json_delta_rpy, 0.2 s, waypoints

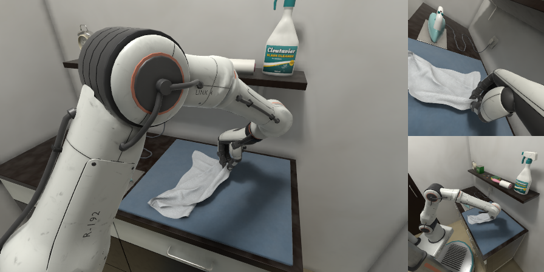R 376 -505 83, 3 -2 -100, 99 13 2, 0, tips 23 65 173, 34 81 178, 7 67 172, -15 61 79, -31 59 72. Camera -129 -153 578, 77 -37 -51, -43 -90 0

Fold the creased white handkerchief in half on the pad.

{"arm": {"position": {"x": 34.6, "y": -1.3, "z": 19.9}, "rotation": {"roll": -4.6, "pitch": -3.2, "yaw": 3.8}, "thumb": {"thumb_x": 2.3, "thumb_y": 23.0, "thumb_z": -11.4}, "index": {"index_x": -4.1, "index_y": -20.4, "index_z": -8.2}, "middle": {"middle_x": 0.0, "middle_y": -5.0, "middle_z": -2.0}, "ring": {"ring_x": -0.4, "ring_y": 0.4, "ring_z": -0.5}, "little": {"little_x": 0.7, "little_y": 0.0, "little_z": 0.0}}}
